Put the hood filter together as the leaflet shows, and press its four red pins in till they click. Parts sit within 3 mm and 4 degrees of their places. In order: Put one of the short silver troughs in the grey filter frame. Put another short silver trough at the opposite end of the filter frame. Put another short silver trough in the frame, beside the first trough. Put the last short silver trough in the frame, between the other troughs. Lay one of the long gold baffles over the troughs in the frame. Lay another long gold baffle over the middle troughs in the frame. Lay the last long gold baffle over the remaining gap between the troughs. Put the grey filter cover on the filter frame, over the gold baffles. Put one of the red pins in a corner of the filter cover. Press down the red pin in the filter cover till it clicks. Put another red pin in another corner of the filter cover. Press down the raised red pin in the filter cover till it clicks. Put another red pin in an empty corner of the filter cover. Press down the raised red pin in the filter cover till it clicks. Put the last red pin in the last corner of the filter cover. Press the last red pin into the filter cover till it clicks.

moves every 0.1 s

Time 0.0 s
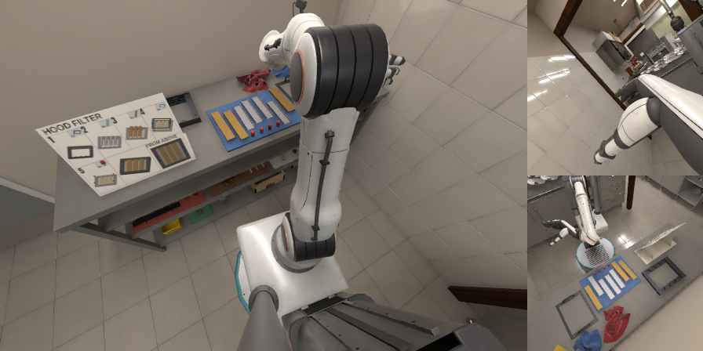C560 R577563392596512524526481405136t521485675i530648677m506649678r482650673l460647646e521530312

R500499499
hold
Ri501500500m501500500r500485502l500497502
Ri503500500m502500500r501441491l502469509
Rm503500500r502417458l509424494
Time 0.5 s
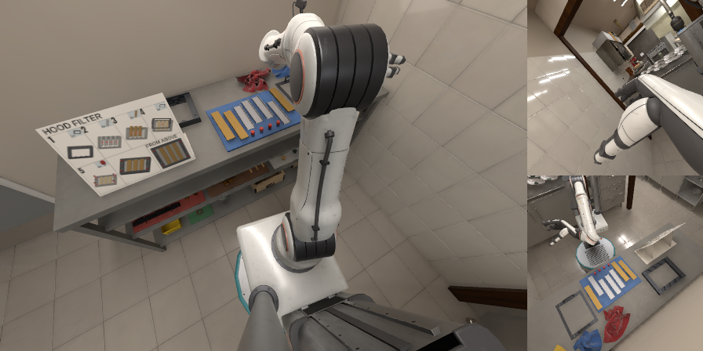C560 R577563392596512524526481405136t521485675i532648677m507649678r483604669l462623654e521530312

Ri502501500r503433425l510416453
Rr502472437l506450436
Rl501488453
Rr501500493l500502480
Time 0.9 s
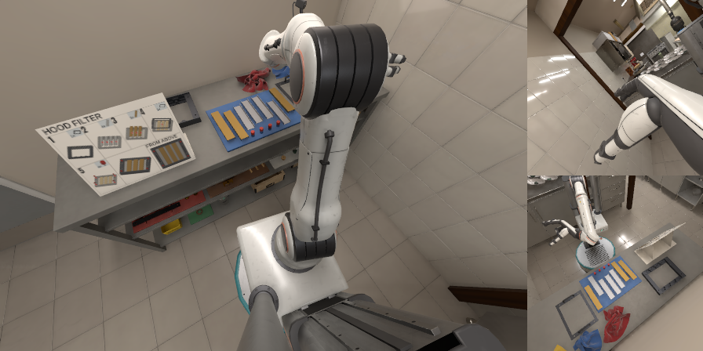C560 R577563392596512524526481405136t521484675i533648677m509649678r485557596l469554590e521530312

Rr500500497l501501494
R501497499l501500497
R501491499l501501498e500491500
R500483499e500482500
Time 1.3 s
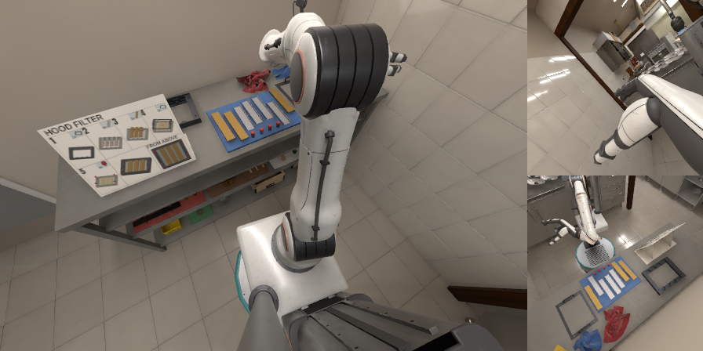C560 R577563392596512524526481405136t521484675i533648677m509649678r486557594l470555585e521531312

R500477498e500478500
R500473499e500478498
R500475499e500479499
R500479499e500480500
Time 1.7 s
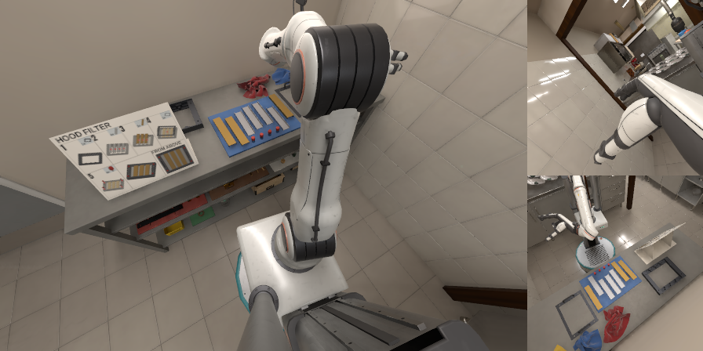C560 R577561392596512524526481405136t521484675i533648677m509649678r486557594l470556584e521530311

R501480499e500480500
R501479499e500480500
R501481499e500480500
R500487499e500481502
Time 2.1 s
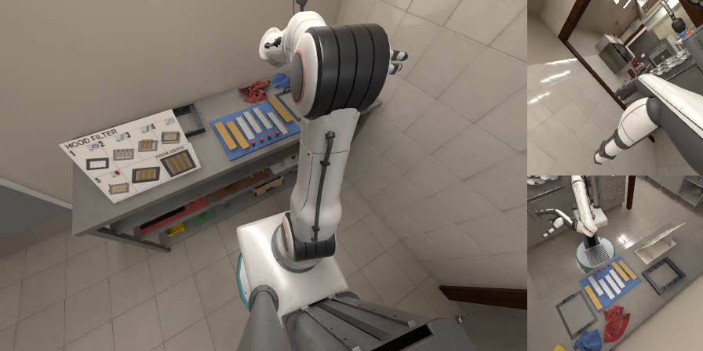C560 R577562392596512524526481405136t521484675i533648677m509649678r486557594l470556584e521531311

R500494499e500489502
hold
hold
hold
hold
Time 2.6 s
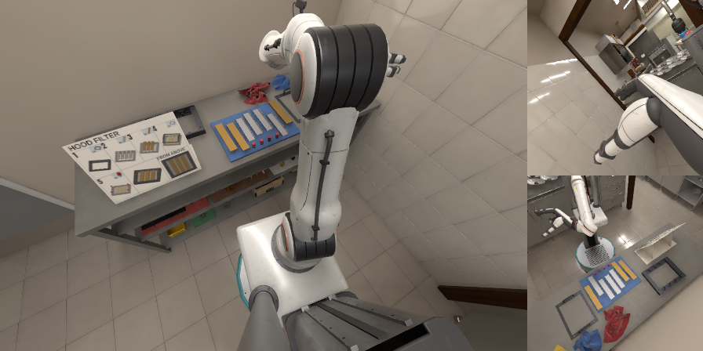C560 R577563392596512524526481405136t521484675i533648677m509649678r486557594l470556584e521530312

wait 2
R501498499499500500500
R502497500498499500500
R503495501497498499500
R503494502496498499500
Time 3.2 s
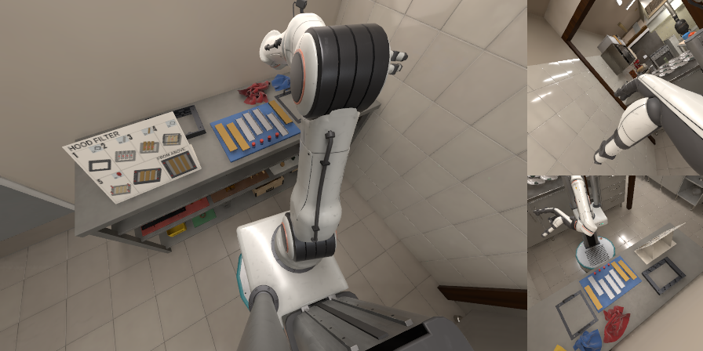C560 R577562393596512525527478406136t521484675i533648677m509649678r486557594l470556584e521529311

R503493503496498499500
R504492505495497498500
R505491505493497498500
R505490506492497498500
